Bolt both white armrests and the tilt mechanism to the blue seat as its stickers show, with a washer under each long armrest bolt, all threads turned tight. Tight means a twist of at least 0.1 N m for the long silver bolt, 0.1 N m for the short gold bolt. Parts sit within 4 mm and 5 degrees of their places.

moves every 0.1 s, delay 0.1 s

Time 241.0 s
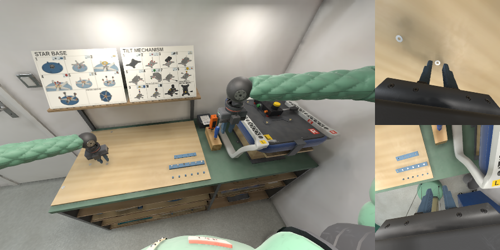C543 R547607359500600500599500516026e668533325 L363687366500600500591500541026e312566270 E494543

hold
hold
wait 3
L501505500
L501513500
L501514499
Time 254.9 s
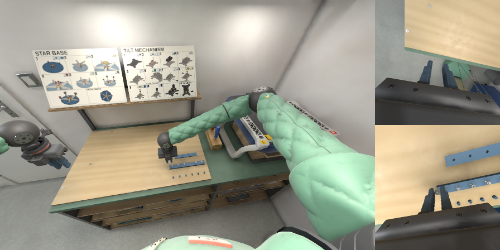C543 R475683361500600500599500516015e589575374 L364629325500600500599500517025e308554213 E494543

hold
R501499499
hold
hold
hold
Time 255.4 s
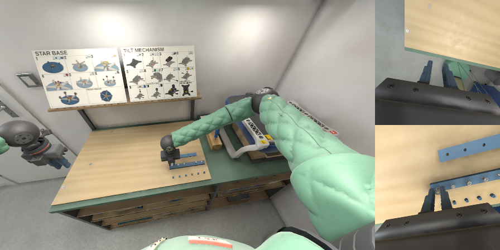C543 R477685359500600500599500516015e590575374 L364629325500600500599500517025e308554213 E494543

hold
hold
R501502499500500500508
R501506499
R501507499
R501506499e493502501
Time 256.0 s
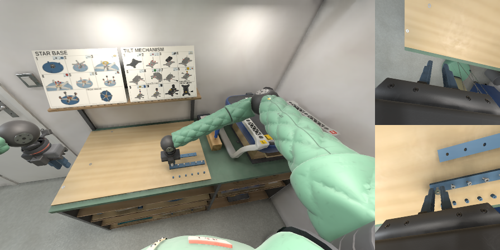C543 R477686359500600500599500516015e589577374 L363629325500600500599500517025e308554213 E494543

Re494501501
R501501500500500500508
hold
hold
hold
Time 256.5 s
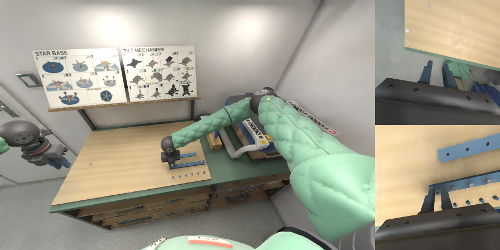C543 R476688360500600500599500516016e589576374 L363629325500600500599500517025e308554213 E494543

R504488499501500501490
R510475500
R524465503502500500500e524477498
R537462504503500500500e535470495
R547461506503500501500e544468490
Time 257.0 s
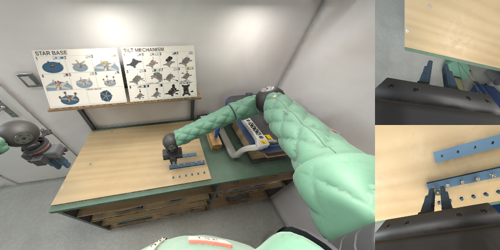C543 R484677360500600502599500516015e600567372 L364630325500600500599500517025e308554213 E494543

R551462507503500501500
R553463508504500500500
R553464507504500500500e551472477 Le500500506
R553466507503500500500e551473473
R554466507503500500500e551475469
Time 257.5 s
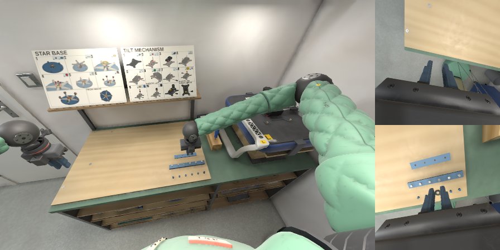C543 R510657365498600509599501516015e631551360 L363629325500600500599500517025e307555213 E494543

R554467507503500500500e551477465
R554466507504500500500
R554466507504500500500
R555466508504500500500e550485452
R554468507504500500500e544489451
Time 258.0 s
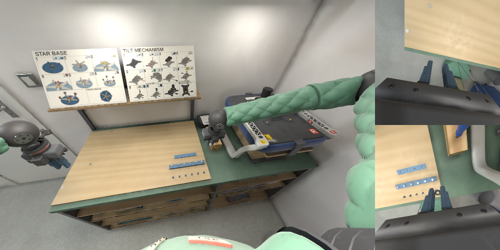C543 R539639369497599516599500517015e660540336 L363629325500600500599500517025e307555213 E494543

R555467507504500500500e544493446
R556468507504500501500e543498441
R555469507504500501500e537502442
R557471505504500500500e533507441
R557473505504501500500e529512442
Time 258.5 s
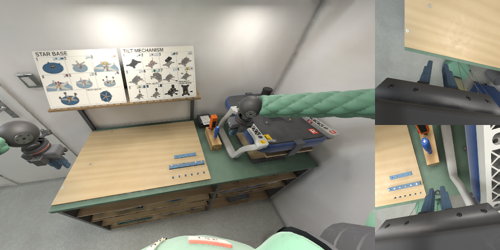C543 R569622374495597523599501517015e683541302 L362630325500600500599500517025e306555214 E494543

R559477505504501500500e525516441
R561482504504500500500e522519441
R562488503505500500500
R564492503505500501500
R565497503505500501500
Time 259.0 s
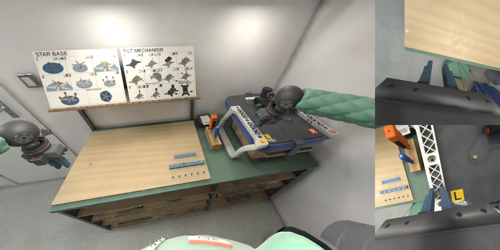C543 R601613377494595531599500517015e695552268 L362630326500600500599500517025e306555214 E494543

R564498504505500500500e505522452
R564499504505501500500
R562500503505501500500
R562501502505500500500
R563500503505500500500e499515468
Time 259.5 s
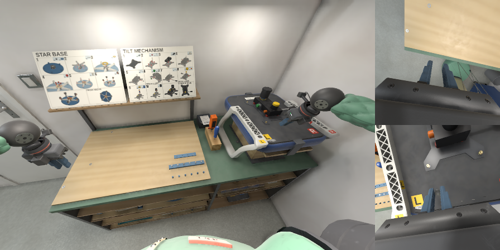C543 R635613379493592539599500517015e696562243 L362629326500600500599500517025e306555215 E494543

R564501503505500500500e498514473
R563501503504500501500e498511478
R562501503504500501500e498508483
R562501503504501500500e498508488
R560501502505501500500e498507491
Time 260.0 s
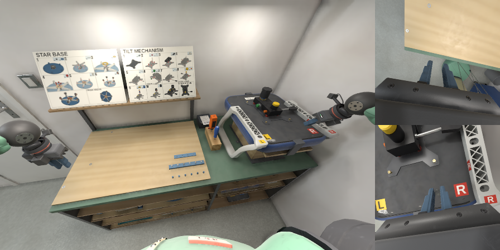C543 R670614382491588546599501517015e694569231 L362629326500600500599500517025e306555215 E494543

R558502502505500500500e499504494
R545504501504500500500e499504497
R529506501
R514504500502501500500
hold
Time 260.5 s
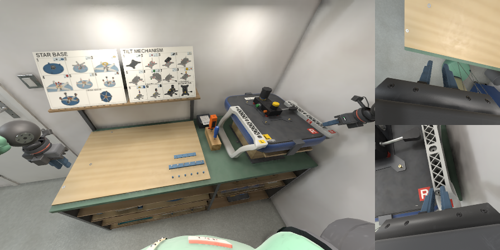C543 R694618383491585552599500517015e693572228 L362630326500600500599500517025e305555215 E494543

hold
hold
R499498499
hold
R498498499
hold
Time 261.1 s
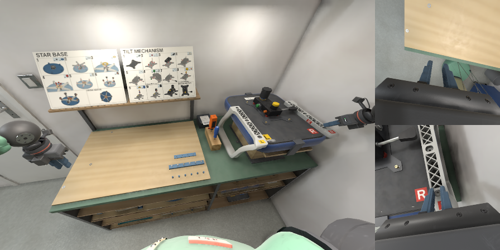C543 R694618383491585552599500516015e694572228 L362630326500600500599500517025e306555215 E494543

R498498498
hold
hold
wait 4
R499500499
R499503498
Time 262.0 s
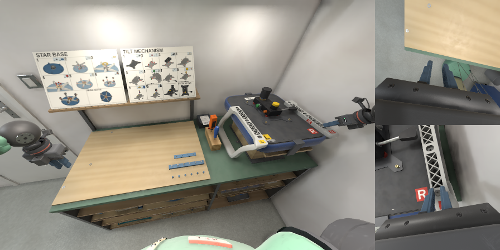C543 R694618383491585552599500516015e694572228 L362630326500600500599500517025e306555215 E494543

R500504498
R500503498
R499501499
hold
hold
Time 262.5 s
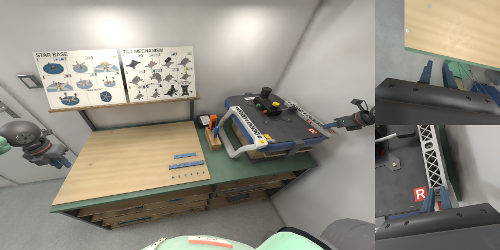C543 R694620383491585552599500516015e694572228 L362630326500600500599500517025e306555215 E494543

hold
hold
hold
R499497498
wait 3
R499498499500500499510 L492513509500499500500
R499498499500500499509 L485529519500497500500
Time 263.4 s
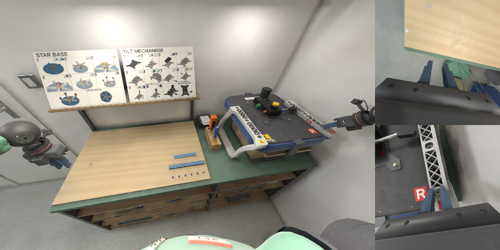C543 R694620382491585552599500516015e694572227 L362630327500600500599500517025e305555217 E494543

L480540527500495500500
L477545531500494500500
L476547532500494500500
R499496498 L476547532501493500500
R499488497498500500500 L477546532501493500500
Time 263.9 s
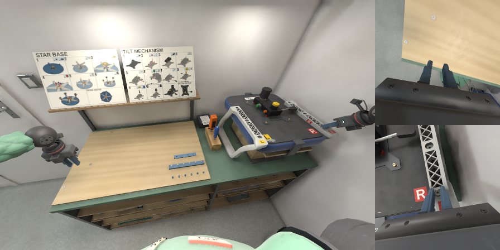C543 R694620382492585552599500516024e694572227 L351654343500600499596500527025e305556236 E494543

R498479496496500500500 L477546532501493500500
R495474494491500499500e503492516 L476547533501493500500e505508547
R490473492485500497500e504488523 L476547532501494501500
R486472490482499497500e504485528 L479540529501495501500
R483472488481500497500 L484533522500496500500
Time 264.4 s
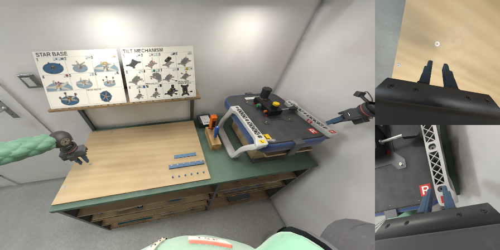C543 R691609380494593537599500516024e695567234 L338679361500600499592500538025e308560259 E494543

R481471486481500497500 L490518512501497500500
R479470484481500497500
R478470483483500497500
R479474485485500497500
R487485492491500498500
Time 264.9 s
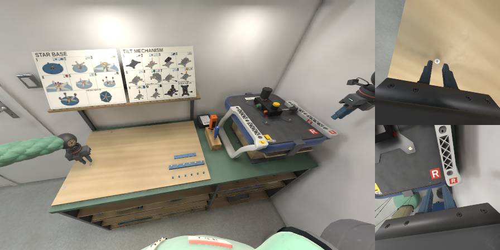C543 R681595372499600506599500516024e696560246 L335687365500600500591500542025e309562262 E494543

R495494498
hold
hold
hold
hold
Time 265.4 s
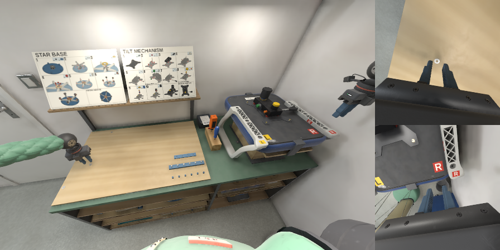C543 R679592371500600500599500516024e696559247 L335687365500600500591500542025e309562262 E494543

L498500500
hold
hold
L499499499
hold
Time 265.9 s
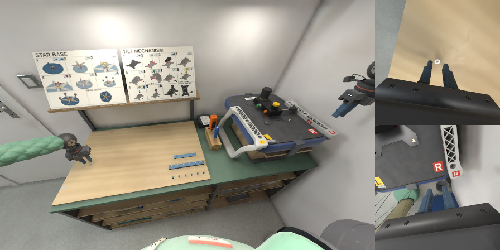C543 R679592371500600500599500516024e696559247 L334687365500600500591500542025e309562262 E494543

hold
hold
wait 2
L500508500
L500516500
L500517499
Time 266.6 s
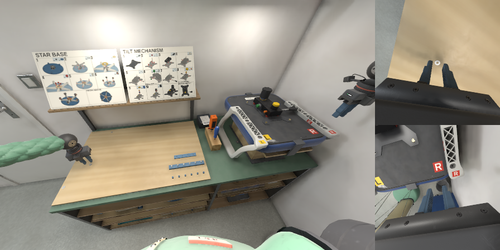C543 R679592371500600500599500516024e696559247 L334690365500600500591500542025e309564264 E494543

L500512499
L499508499
L499505499
L500504499
L500505499
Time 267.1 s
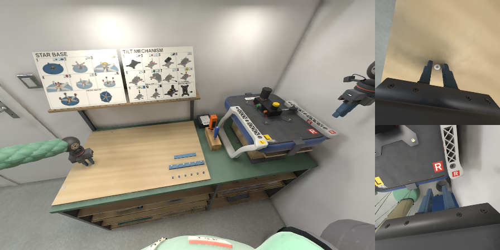C543 R679592371500600500599500516024e696559247 L334694366500600500591500542025e309565266 E494543

hold
hold
R498498499 L500506499500500500475
hold
hold
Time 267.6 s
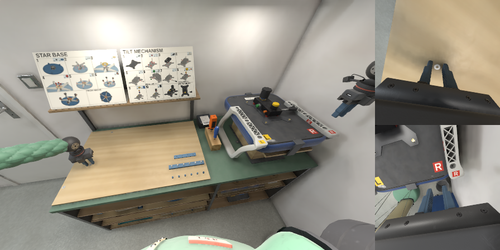C543 R678593371500600500599500516024e696559248 L334694366500600500591500542014e309565266 E494543

hold
hold
hold
L502494498500501500500
L507484498
L521481498500502500500
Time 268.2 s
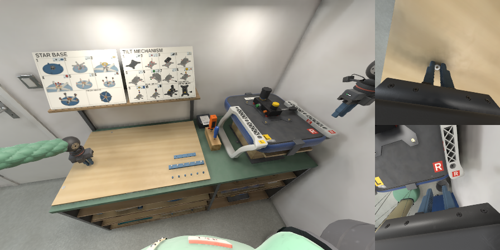C543 R678592371500600500599500516024e696559247 L335693365500600500591500541014e309564265 E494543

L536485497500502500500
L545490497500502500500e504500515
L547493497500503500500e505499519
L548494498500503500500
L548496497500502499500
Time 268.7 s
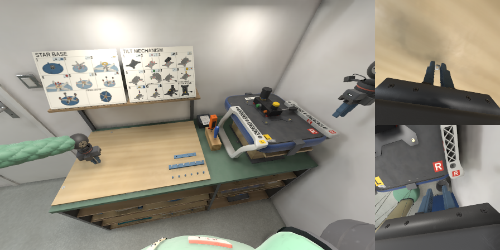C543 R679592371500600500599500516024e696559247 L356686364499600500593501537014e310563269 E494543

L546496497500502499500
L545497497500503500500
L546497497500503500500e510502528
L547496497500502499500
L547496497500502499500
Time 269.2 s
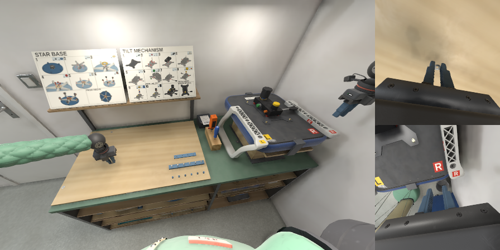C543 R678592371500600500599500516024e696559247 L382685363500600500594500533014e314565280 E494543

L545497497500502500500
L547497497500503500500e515506532
L547497497500503499500e517504534
L547497497500502499500
L547497497500502500500
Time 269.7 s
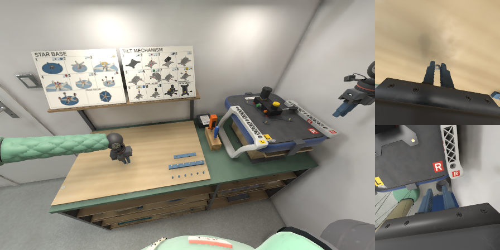C543 R678592371500600500599500516024e696559247 L407683362500600500596500529014e321568295 E494543

L546497497500503500500
L547497497e523508535
L546497497500502499500e525507535
L545497498500503500500e528508536
L546497497500503500500e528510534
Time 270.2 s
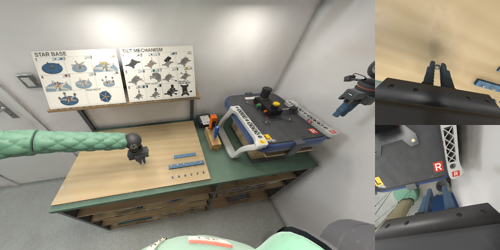C543 R678592371500600500599500516024e695559247 L433682361500600500597500524014e333572312 E494543

L547498497e531510535
L547498497500502499500
L546498497500503499500
L546499496500503500500
L545501497501503500500e538512531
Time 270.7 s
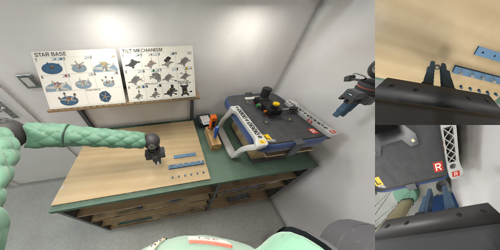C543 R678592371500600500599500516024e695559246 L458682360500600499598500520014e349578328 E494543

L538506498e535510527
L528510498500502499500
L515507498
L503501499
hold
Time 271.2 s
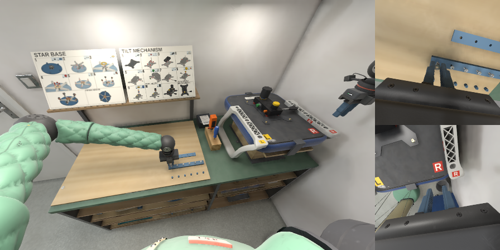C543 R677592370500600500599500516024e695559246 L473685359500600500599500516014e358582335 E494543

hold
hold
L500499499500500501500
hold
hold
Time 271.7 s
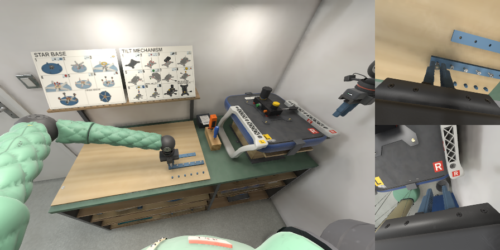C543 R678592370500600500599500516024e695559246 L474685359500600500599500516014e359582336 E494543

hold
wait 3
L499499499
hold
hold
L499501499500500500508
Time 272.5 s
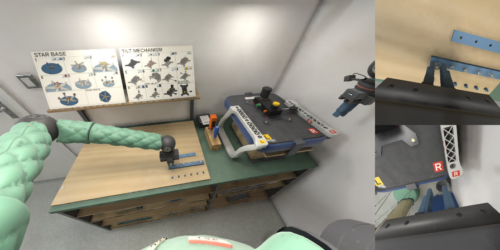C543 R678592370500600500599500516024e695559246 L473685359500600500599500516014e359582336 E494543

L499503499
L500505499
L500506500
hold
L499501499501500499508
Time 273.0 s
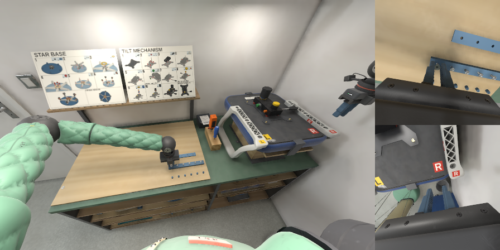C543 R678592370500600500599500516024e695559246 L474688360499600499599501516015e360583336 E494543

hold
L499500498500500500500
hold
hold
L502488499501500500490
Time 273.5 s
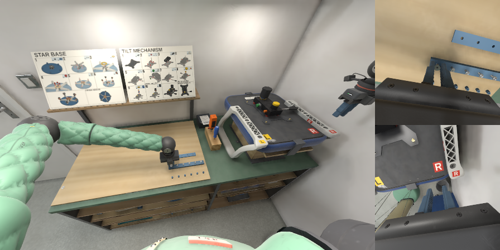C543 R678592370500600500599500516024e695559246 L474688359500600500599500516015e360583336 E494543

L507475499502500500500
L520465500504500500500e515484515
L533462500505500501500
L543460501506500502500
L549462501506500501500
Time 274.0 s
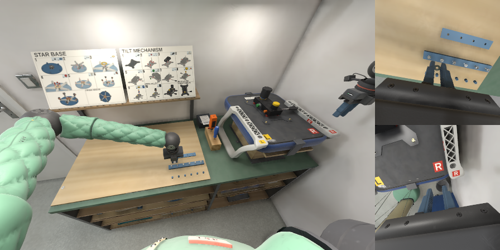C543 R678592370500600500599500516024e695559246 L485673360499600506599500517014e369577344 E494543

L550464501507500501500e546489528
L550463501507500501500e550485528
L551463501507500501500e553486526
L553464501507500500500e555488523
L552466501507500500500e556485521
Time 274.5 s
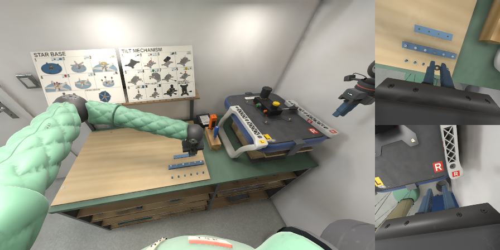C543 R677592370500600500599500516024e695559246 L512653361496598518599501517014e394569357 E494543

L552466500507500501500e558484519
L553465500507500501500e561484516
L553465501507500501500e559483513
L552466501507500501500e559482510
L553466500507500501500
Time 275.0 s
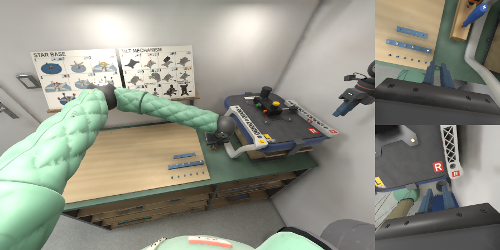C543 R677591370500600500599500516024e694559246 L541635362494595531599500517014e424558365 E494543

L552467501507500501500
L554468500507501500500e562484500
L554470501507501500500e561483497
L555473501508500501500e563485494
L556481501508500501500e563491491
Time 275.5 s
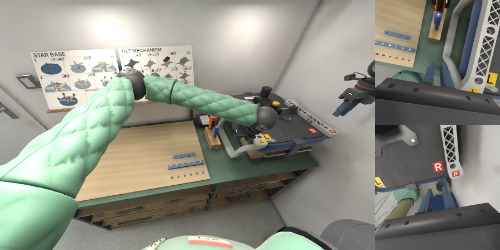C543 R676592370500600500599500516024e694559246 L570619363493590542599500517014e455549365 E494543

L555487501507500500500e562492488
L543498501506500500500e552499488
L527505501505501500500
L511505501503501500500
L501501500
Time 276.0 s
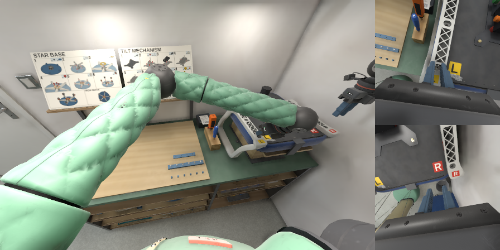C543 R676592370500600500599500516024e693559247 L593617364491585552599500516014e475546361 E494543

hold
hold
hold
L500499498
L500499498
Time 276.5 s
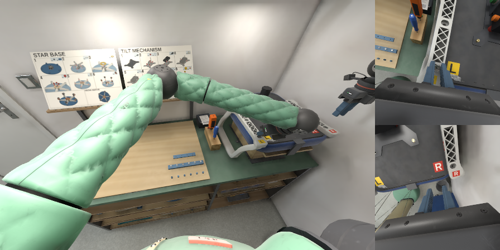C543 R676591370500600500599500516024e694559246 L593617364491585552599500516014e476547361 E494543

L500499498
hold
hold
hold
hold
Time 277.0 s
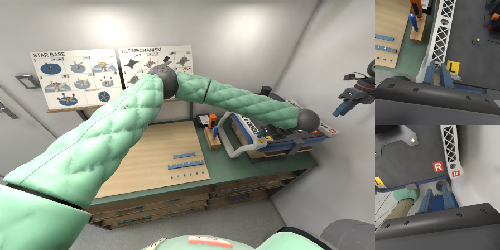C543 R676592370500600500599500516024e693559246 L593617364491585552599500516014e476547361 E494543

L499498498
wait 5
L498498499
hold
L498498499
hold
hold
hold
